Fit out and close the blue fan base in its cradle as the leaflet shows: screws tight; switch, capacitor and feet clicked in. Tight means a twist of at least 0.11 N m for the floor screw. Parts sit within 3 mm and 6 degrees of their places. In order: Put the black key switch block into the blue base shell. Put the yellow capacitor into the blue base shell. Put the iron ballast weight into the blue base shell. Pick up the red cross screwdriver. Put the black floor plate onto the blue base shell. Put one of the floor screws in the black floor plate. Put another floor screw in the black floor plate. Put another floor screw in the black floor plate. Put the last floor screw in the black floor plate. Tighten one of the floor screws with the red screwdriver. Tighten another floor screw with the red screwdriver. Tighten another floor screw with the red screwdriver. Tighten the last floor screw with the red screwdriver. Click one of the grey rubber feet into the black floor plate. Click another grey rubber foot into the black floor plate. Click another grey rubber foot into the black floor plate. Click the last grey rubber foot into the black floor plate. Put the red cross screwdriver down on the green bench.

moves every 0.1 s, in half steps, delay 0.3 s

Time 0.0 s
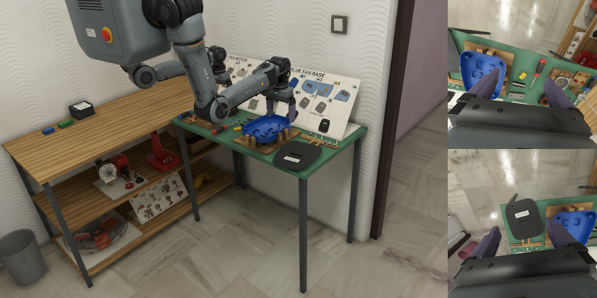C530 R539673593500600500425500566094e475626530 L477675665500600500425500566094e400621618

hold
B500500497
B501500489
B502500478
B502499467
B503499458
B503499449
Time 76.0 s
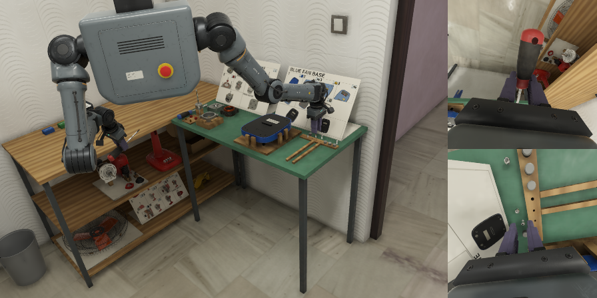C530 R588726652500600500428500431022e528642592 L360702614505592538419482556027e363649507

hold
R500512500500500498500
R500522500
R498524500
R500520500
R500512500
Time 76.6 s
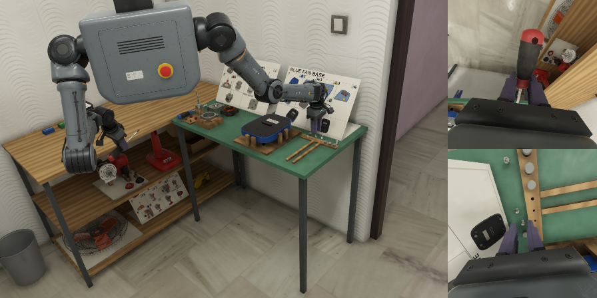C530 R588728652500600500428500431022e528641593 L360702614506592538419482556027e363649507

hold
hold
R500500500500500500478
hold
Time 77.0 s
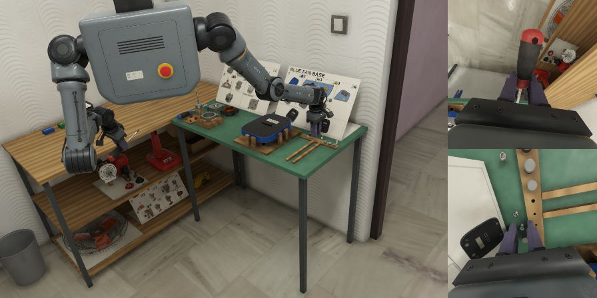C530 R588731651501600500428500431022e529640594 L360702614506592538419482556027e363649507

hold
hold
hold
hold
hold
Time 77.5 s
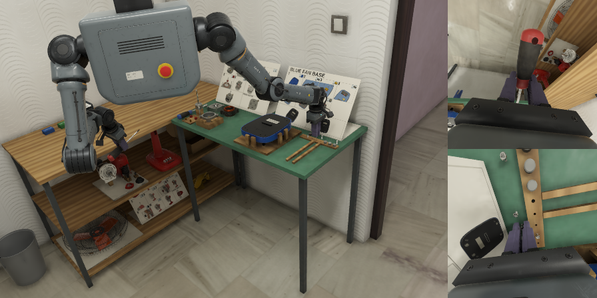C530 R588731651500600500428500431008e529640594 L360702614506592538419482556027e363649507

hold
R500474500
R500444500
R500422500
R496412502500496502500
R479414514500478502500
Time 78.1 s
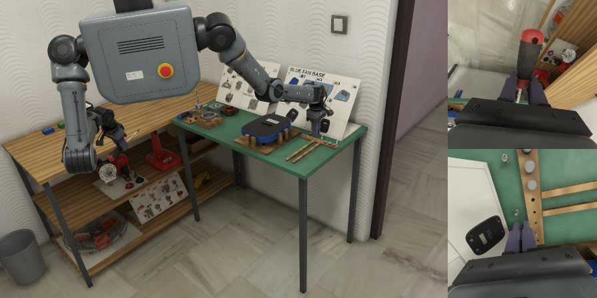C530 R588725652501600500428501431008e527642591 L360702614505592538419482556027e363649507

R459426528498458500500
R437454544498434500500
R422482555500416502500
R416496560500408502500
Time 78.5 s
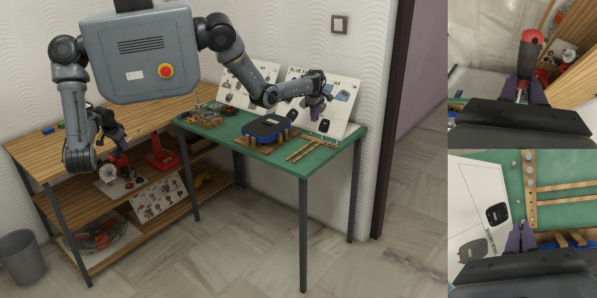C530 R585709654501600501436501423008e523645591 L360702614506592538419482556027e363649507

R413500562500406502500e477498528
R415500562500408502500
R416500560500408502500
R416500560500408500500
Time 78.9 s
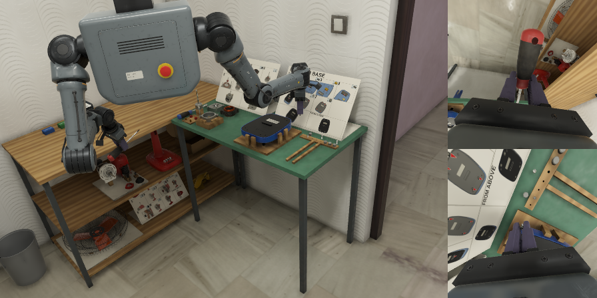C530 R566705667500600500503500400008e516646597 L360702614505592538419482556027e363649507

R418502560500410500500
R422500557500414502500
R431500551500422502500
R450504537500444502500
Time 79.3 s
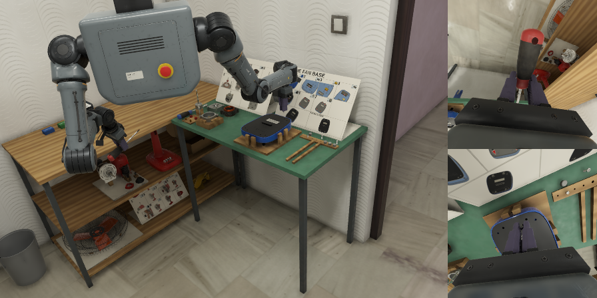C530 R547705680501600500567499426008e515642604 L360702614505592538419482556027e363649507

R468510521500466502500
R487508509
R498504502502496500500
R500500500
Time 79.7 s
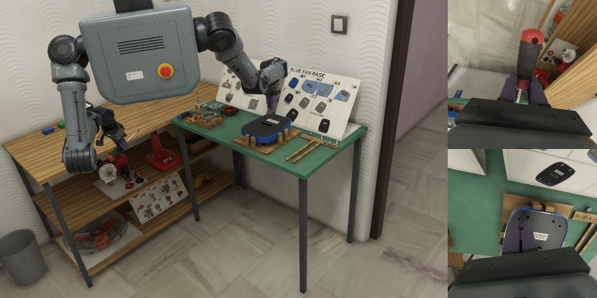C530 R536706688500600499592500460008e515638610 L360701615505592538419482556027e363649507

hold
hold
hold
hold
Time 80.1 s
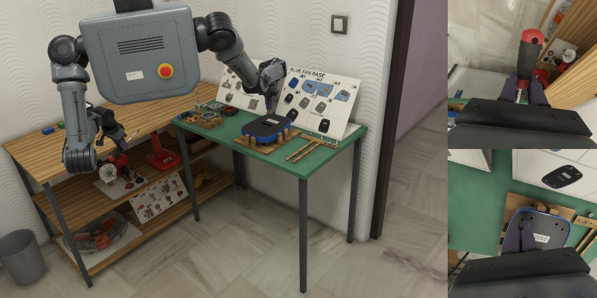C530 R535706689500600500593500464008e516638610 L360702614506592538419482556027e363650507

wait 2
R500514502
R500528502
R500528500
R500522500
R500518500
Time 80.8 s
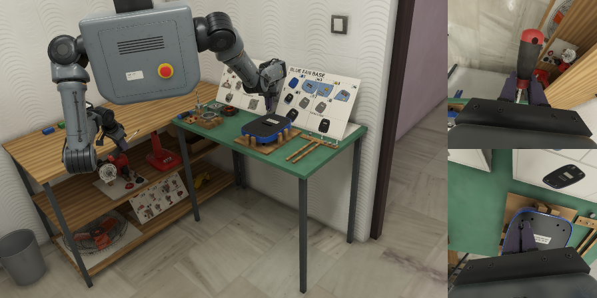C530 R535709689500600500593500464008e517637610 L360702614506592538419482556027e363650507

R500514500
R500508500
hold
hold
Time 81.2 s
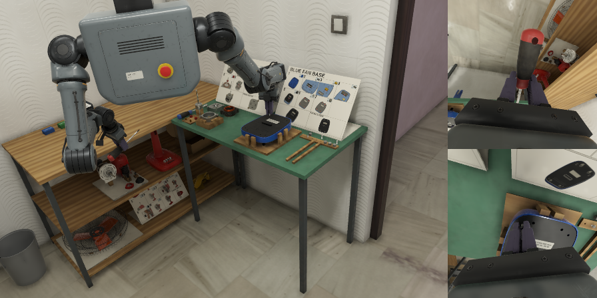C530 R535714689500600500593500464008e518637610 L360702614506592538419482556027e363650507

R500502502500524500500e486510495
R500502502500552500500
R500502502500580500500
R500502502500600500500
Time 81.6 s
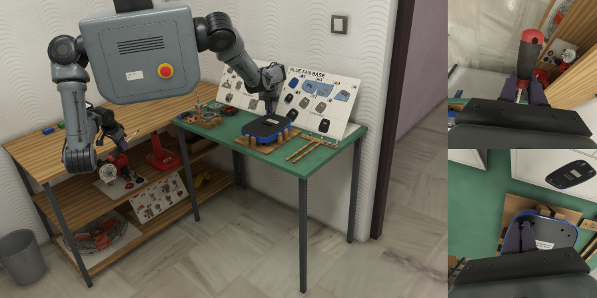C530 R535714689500600500590500457008e517638610 L360702614506592538419482556027e363649507

R500502502502610500500
R500502502502612500500
R500502502500614500500
R500502502500614500500
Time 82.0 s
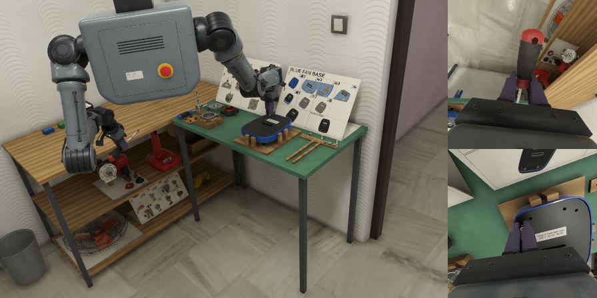C530 R535714689500600500542500409008e511642607 L360702614505592538419482556027e363649507

R500502502500612500500
R500502502500612500500
R500502504502614500500
R500502504502614498500
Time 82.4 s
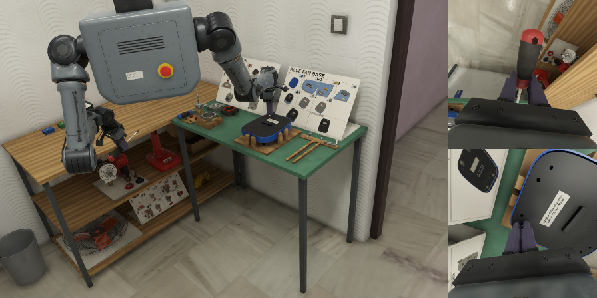C530 R535714689500600500460500408008e506644606 L360702614505592538419482556027e363649507

R500502504500612500500
R500502504500612500500
R500502504502614500500e480492520
R500502504502614498500
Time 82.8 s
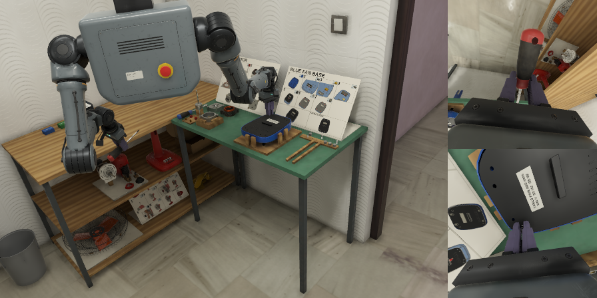C530 R535714689500600500405500470008e502645606 L360702614505592538419482556027e363649507

R500502504500612498500
R500502504502612500500
R500502504502614500500
R502502504502612500500
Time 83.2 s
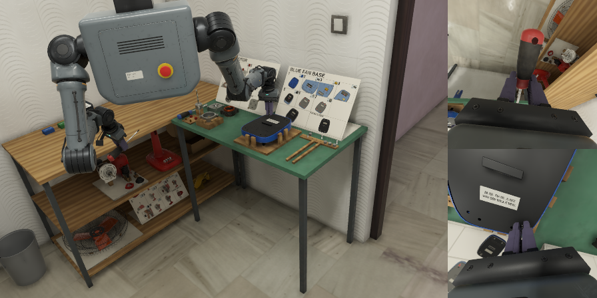C530 R535714689500600499414501551008e498643611 L360702614505592538419482556027e363649507

R502502502502612500500
R502502502500614500500
R502502502500614500500
R500502502500612498500
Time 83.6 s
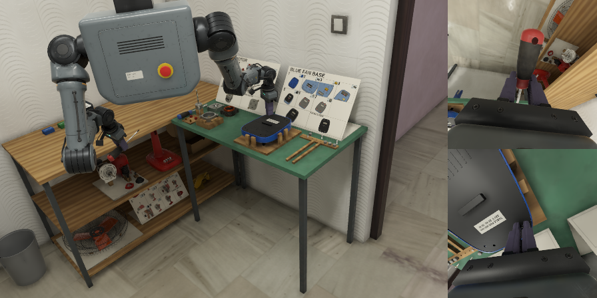C530 R535714689500600500481500598008e495638618 L360702614505592538419482556027e363649507

R500502502500612498500
R500502502502612500500
R500502502502612500500
R500502502500614500500
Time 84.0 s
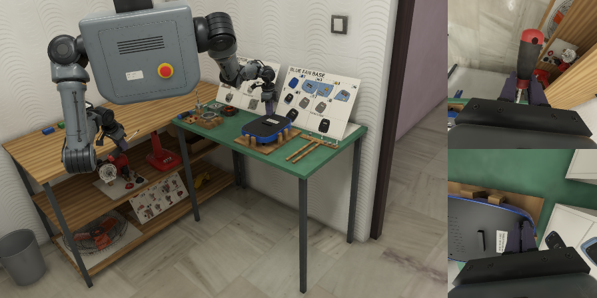C530 R535714689500600499561501579008e493630626 L360702614505592538419482556027e363649507

R500502500500614500500
R500502500500612500500
R500502500500612500500
R500502502500608500500
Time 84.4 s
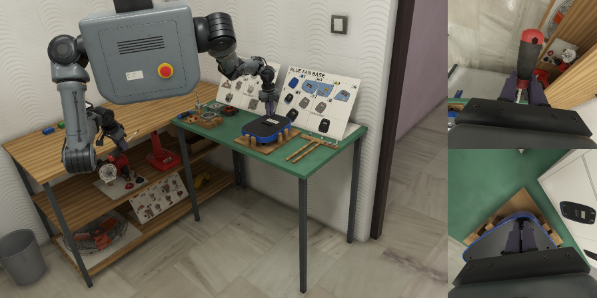C530 R535714689500600499600500506008e493624631 L360702614506592538419482556027e363649507

R500502502500588500500
R498502502500562498500
R498502502500534498500
R498502502502512500500
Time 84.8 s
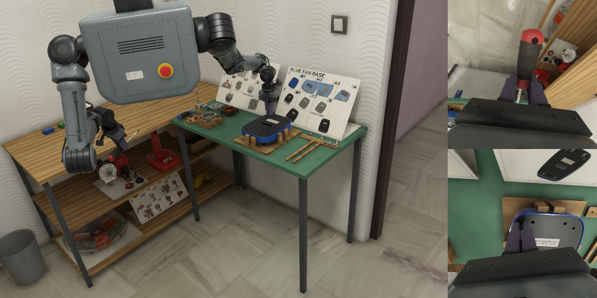C530 R535714689499600499575500434008e494620634 L360702614506592538419482556027e363649507

hold
hold
R498502502500498500515
R498502502500498500508
